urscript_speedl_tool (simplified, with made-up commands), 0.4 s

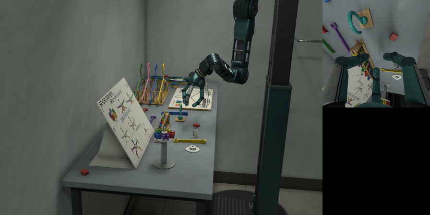R 145 559 1841, -29 95 -13, 60 7 -80, 41, tips 0 -29 152, 25 14 153, -25 14 152. Base. Camera 1528, 0 30 95, 100 -1 0

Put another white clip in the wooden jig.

speedl(in_tool([-0.103, 0.206, 0.086, -0.26, 0.50, -1.06]), a=5)
rq_move(185)
set_thumb([0.000, 0.000, 0.000])
set_index([0.000, 0.000, 0.000])
set_middle([0.000, 0.000, 0.000])
set_base([0.000, 0.000, 0.000])
